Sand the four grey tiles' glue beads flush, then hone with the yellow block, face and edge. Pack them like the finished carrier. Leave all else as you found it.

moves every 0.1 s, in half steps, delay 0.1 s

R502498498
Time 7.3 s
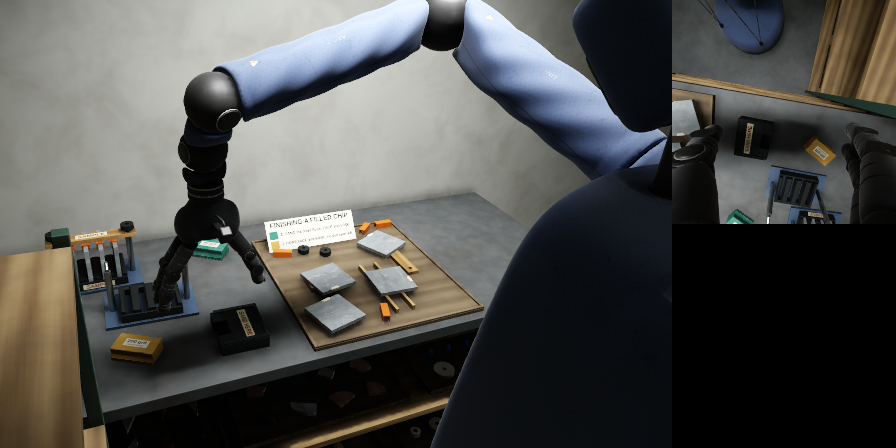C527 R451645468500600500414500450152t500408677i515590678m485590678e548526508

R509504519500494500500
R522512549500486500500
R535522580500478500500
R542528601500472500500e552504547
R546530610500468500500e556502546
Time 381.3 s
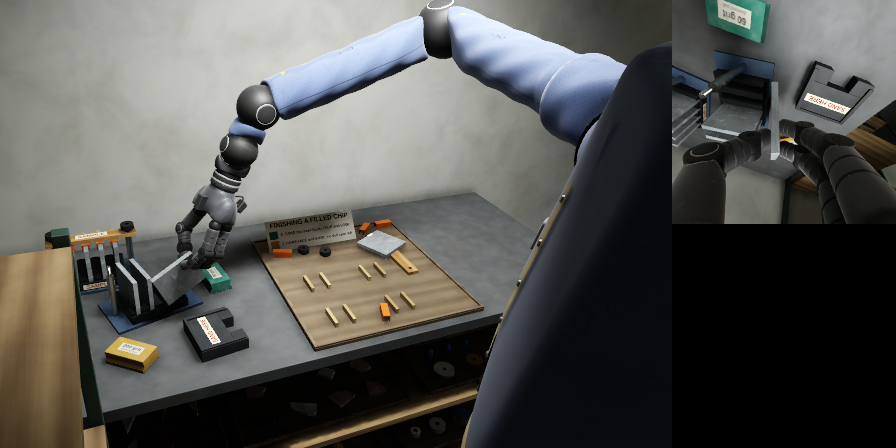C527 R430659510461591488579526445004t500474674i515500675m485501675e555535561

R481492497568450506500e420442452
R481492497569452499500e412450445
R482492499570452495500e413482447
R482494499569452489500e410494443
R484496499568454483500e403506436
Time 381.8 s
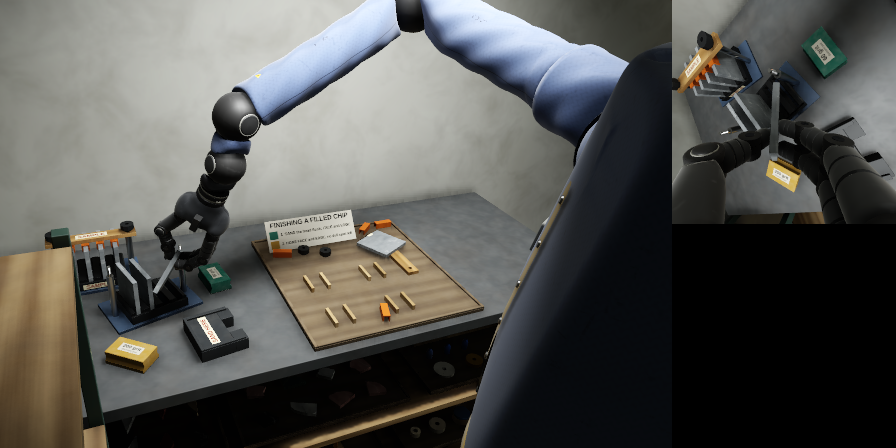C527 R425658512459587526591540510004t500474675i515500675m485501675e534525547

R481494497569458477500e395510425
R483498497569460473500e395526421
R485502496564464472500e395520411
R489514496547476476500e415518422
R491520497528486485500
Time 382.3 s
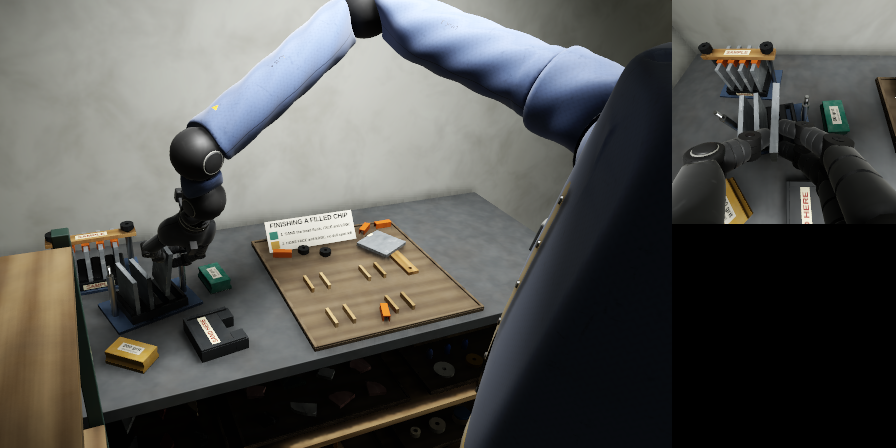C527 R420659513462572557583501555004t500474675i515500675m485501675e509527527

R498520498515494492500
R500510500508498497500
R499502496
hold
R501498496502502502500
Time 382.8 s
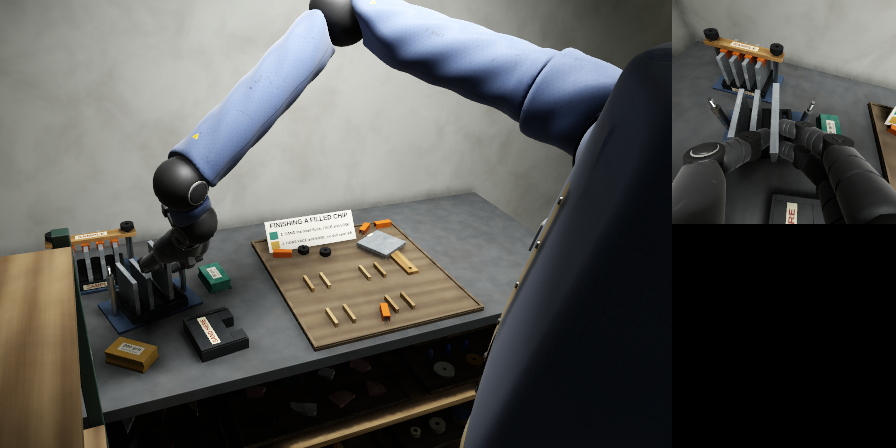C527 R420662514462570561581493558004t500474675i515500675m485501675e505529523

R501496496
R501496496
hold
hold
hold
R488494514505498507500
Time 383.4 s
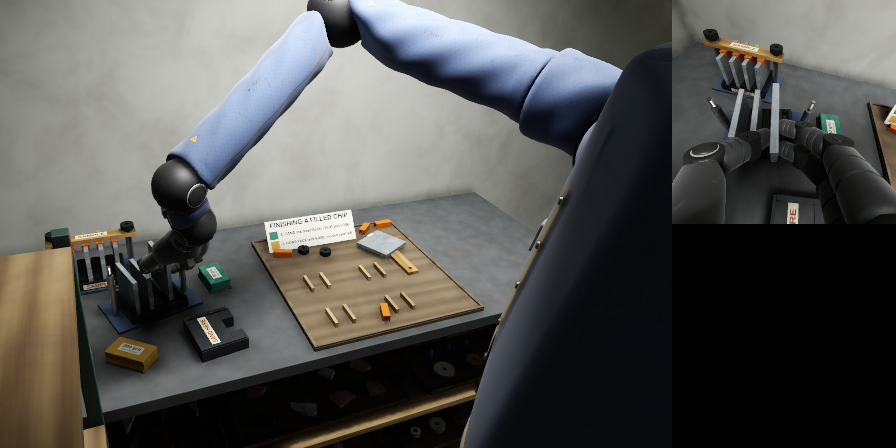C527 R420662514463569562582493557004t500474675i515500675m485501675e504530523

R476496528510496513500
R482508525508496511500
R490520512503498508500
R496522503
R500518498
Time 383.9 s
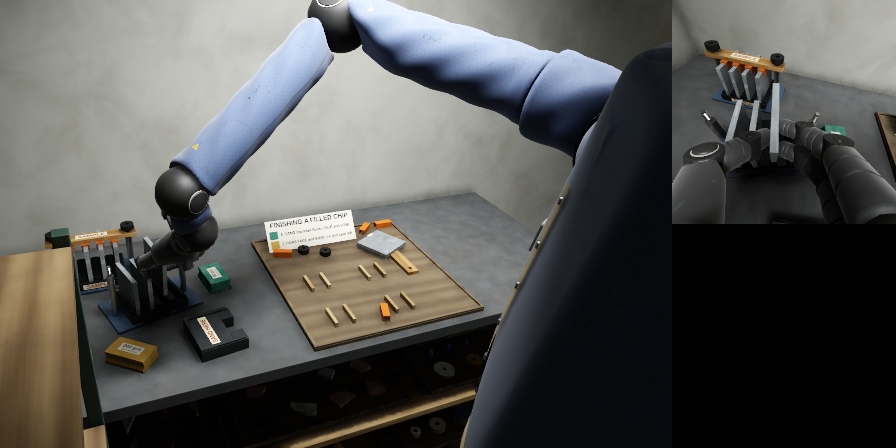C527 R415665519457564564581496558004t500474675i515500675m485501675e504534524

R503516495500498502500e504526510
R504514497e509534517
R504508497
R502500498
hold
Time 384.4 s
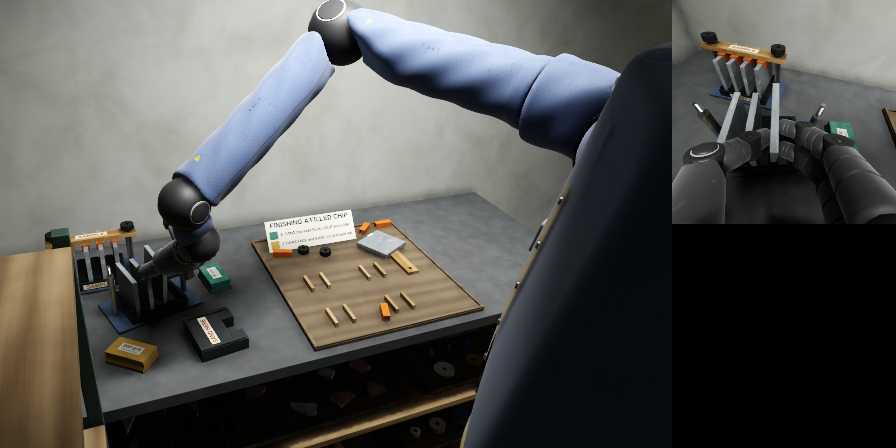C527 R415670519456563563581497559004t500474675i515500675m485501675e505539525

hold
R506504497499500504500e510520515
R510510496497500505500e522530527
R511508494494500503500e520530527
R507504493494500499500e522524525
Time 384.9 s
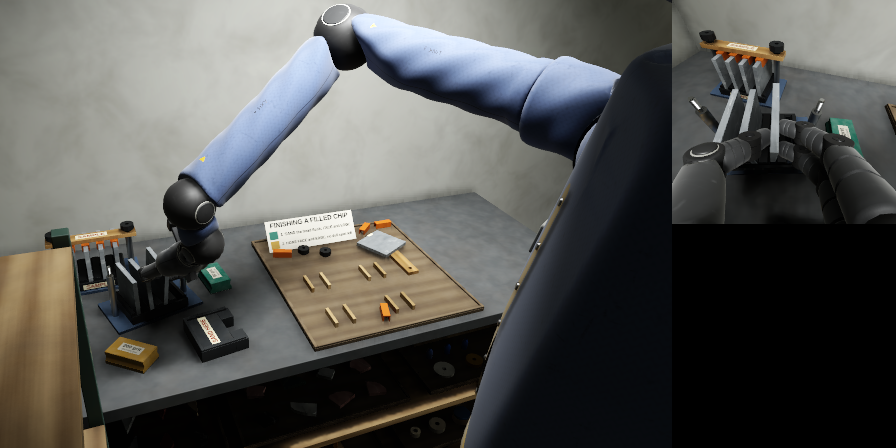C527 R417671519454564562581501559004t500474675i515500675m485501675e508542530

R500500500489500492500e527514528
R493498507484498488500
R491502509486498490500
R493506505491498493500
hold
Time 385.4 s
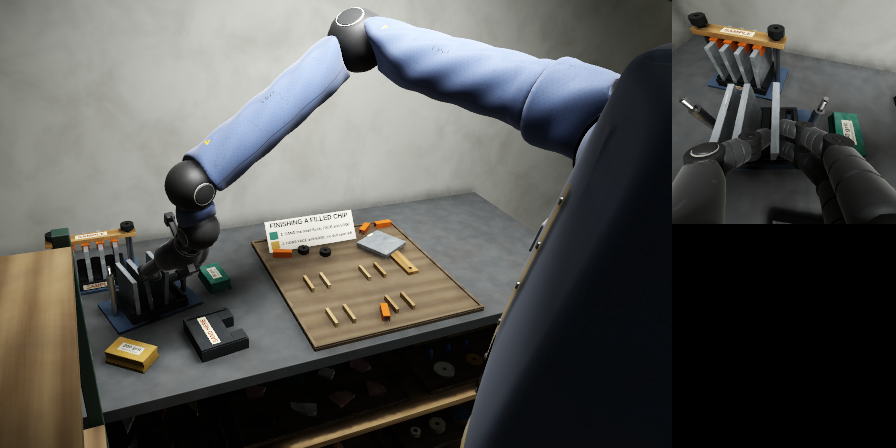C527 R416673520459574553580501560004t500474675i515500675m485501675e515543536

hold
hold
Rt500500499i500514507m500514507
Rt500500499i500518507m500518507
Rt500501500i500521507m500521507
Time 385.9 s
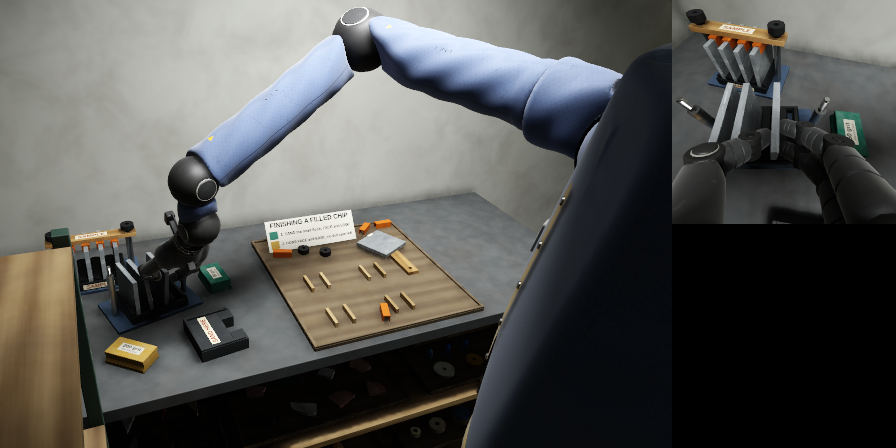C527 R416673521458574552580503560015t500475674i515512681m485513681e516543537

R500504498501502496500t500499501i500509503m500509503
Ri500497499m500497499
Ri500491498m500491498
Ri500492497m500492497
Ri500495498m500495498
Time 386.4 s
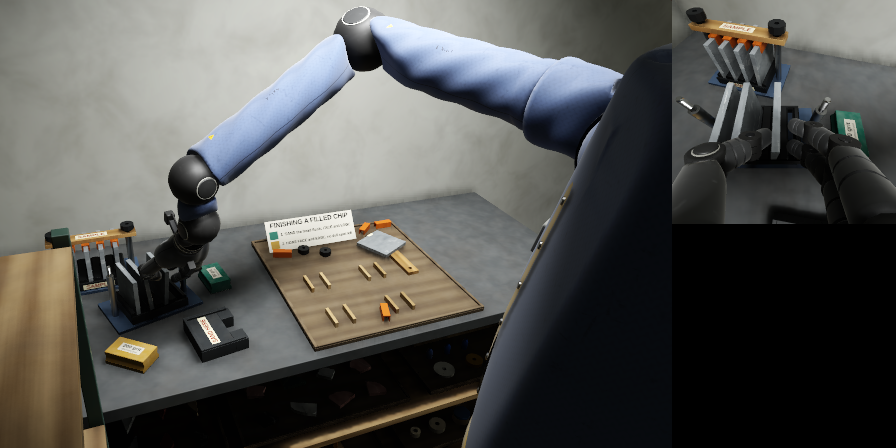C527 R416673521459575551580503560015t500475675i515512681m485512681e516543537

hold
hold
R506492489i500499500m500499500
R513478480
R516464473t500501499
R516454475
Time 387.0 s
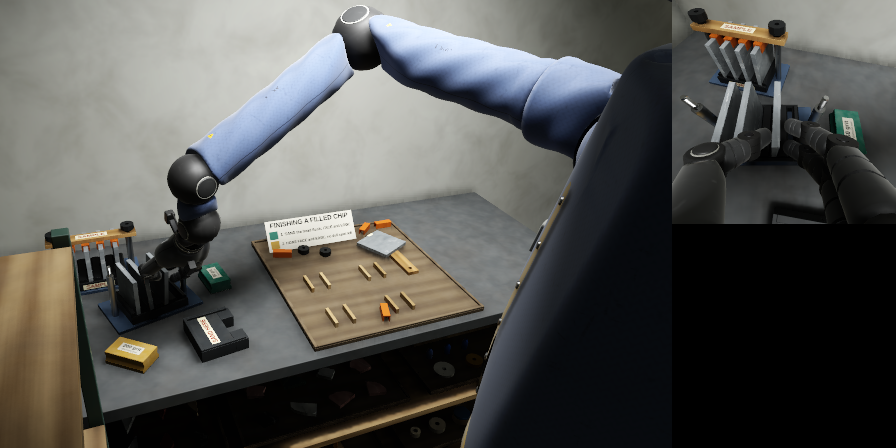C527 R417670518459575552580501560013t500473675i515509680m485509680e515541536

R515450479i500501500m500501500
R512450486i500502499m500502499e499468494
R507466491i500503499e499478496
R501480494m500502499
hold
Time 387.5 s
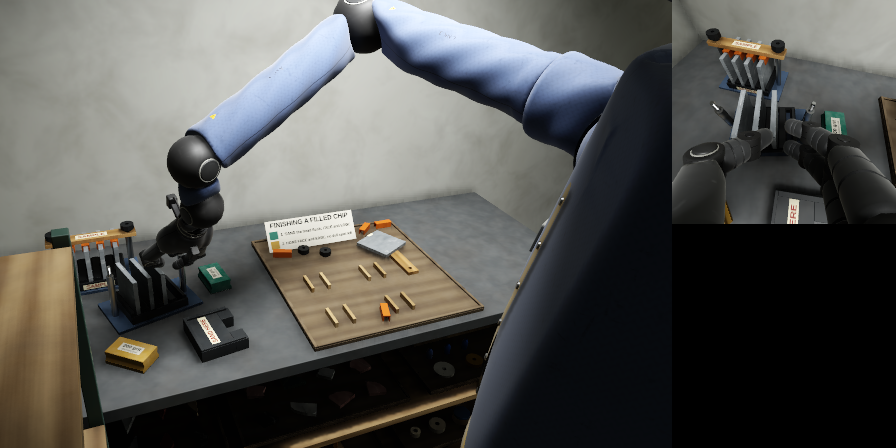C527 R420660515460575553580501560014t500474675i515511679m485511679e516534535

hold
R501496496m500501500
Ri500501499
hold
R502498498
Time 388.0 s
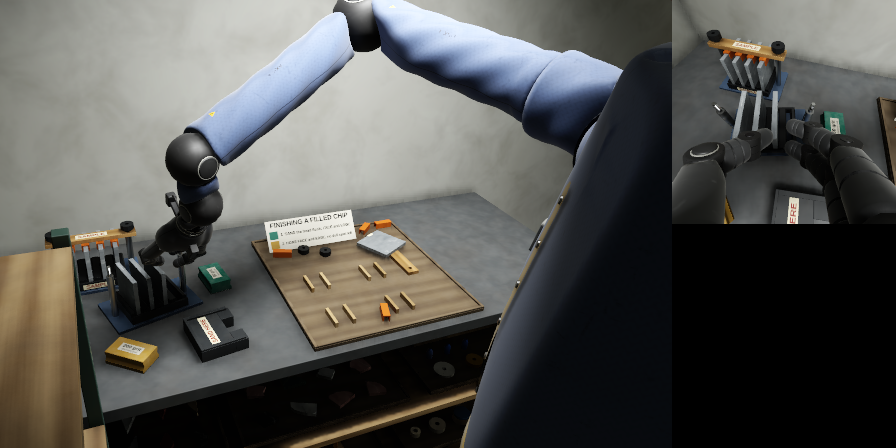C527 R420659515460575553580501560015t500474674i515512678m485512678e516533535

hold
hold
hold
hold
hold
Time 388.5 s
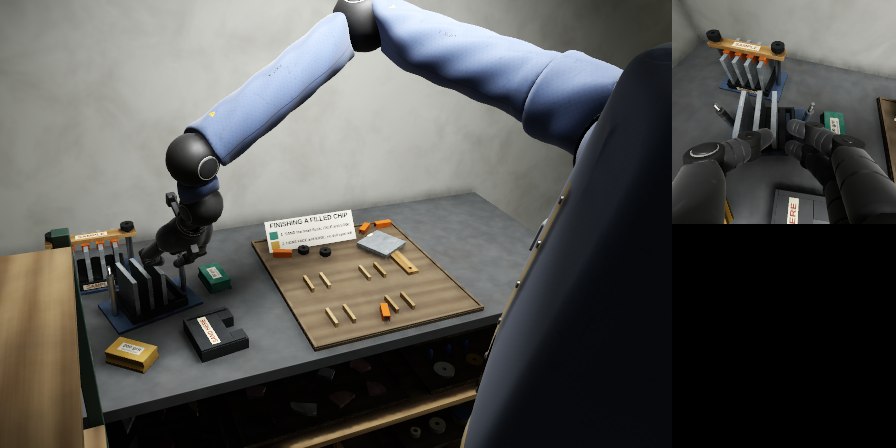C527 R420660515460575553580501560016t500474674i515513678m485512678e516533535

hold
hold
hold
hold
hold
hold
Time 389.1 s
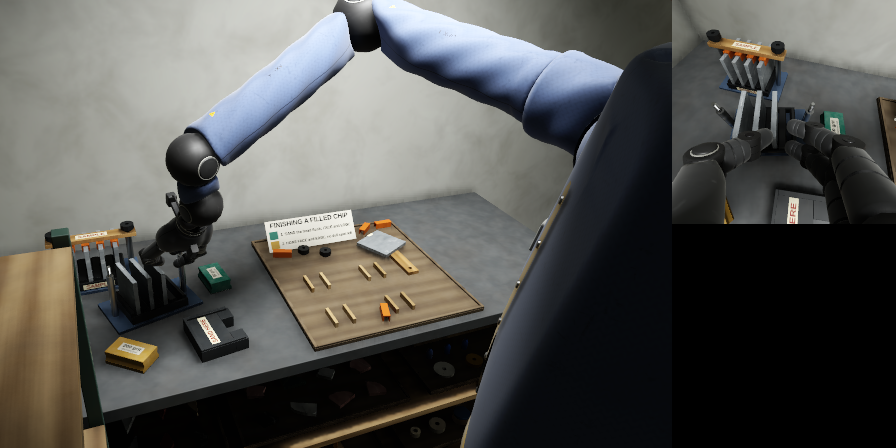C527 R420660515460575553580501560016t500474674i515513678m485512678e516533535

R536498521497498496500t500499502i500512500m500513500
R574500547493496491500t500491502i500520500m500521500
R602500569488496488500t500483502i500527501m500526500
R611500576488494486500t500476501i500529501m500528500e624494582
R613500577487494484500t500480500i500523500m500523500e636490578
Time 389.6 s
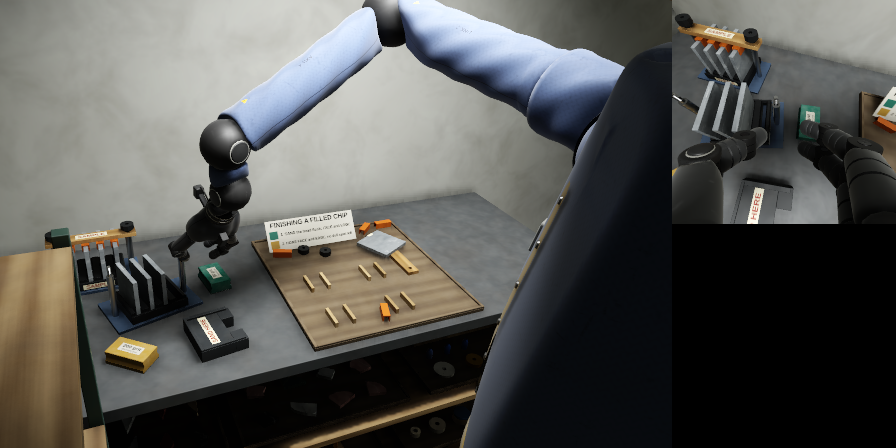C527 R439661528465582546578498562057t500459677i515538679m485538679e537531551

R611502574485494484500e641498571
R611502576485494484500e641506563
R613502575487494484500t500498500e644506554
R613500577486494486500e643508545
R613500577486494486500e643510536
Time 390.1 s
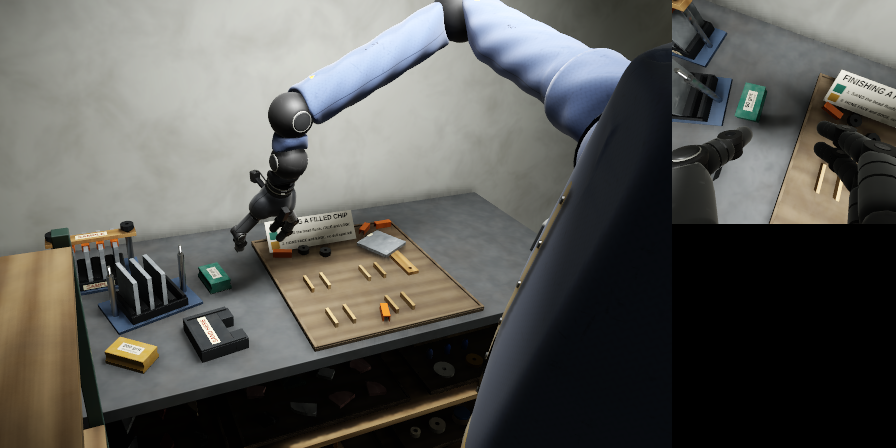C527 R473662552476592532573496568083t500447677i515552678m485552679e575531567

R613502575486494486500e638512527
R611502576486492486500e628516518
R611502576485492484500e619518512
R613502575486494486500e616526506
R611504576486494486500e618552504
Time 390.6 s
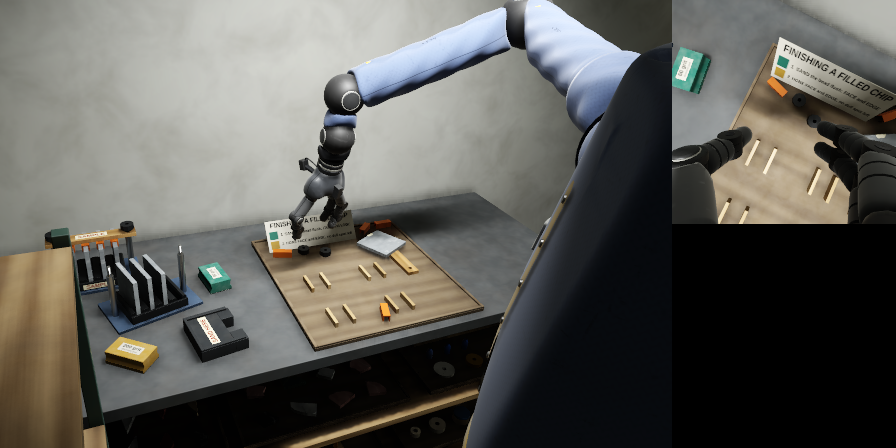C527 R501664570485597519568497573083t500446677i515553678m485552679e611535572

R613502577488494486500e607562499
R615504577488494486500
R611502576486492486500
R609504574486492486500
R602510569486494488500
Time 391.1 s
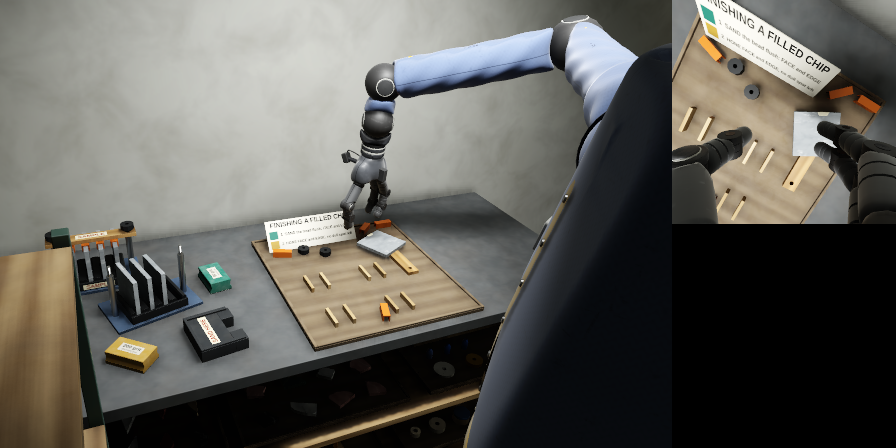C527 R532665592496600504563499578083t500446677i515553678m485552679e637546570

R570526546493496491500
R534538521497498494500
R511530504e486502504
R502514500e486498502
hold
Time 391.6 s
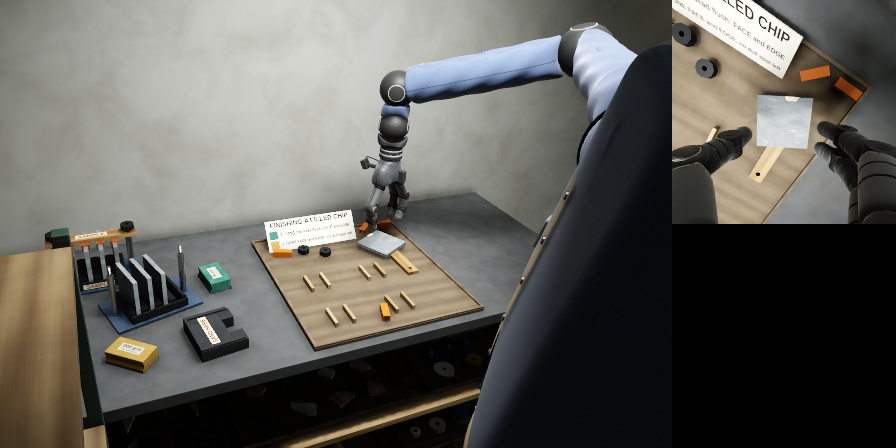C527 R542673599500600499561501579083t500446677i515553678m485552679e639547570

hold
R502496498
hold
hold
hold
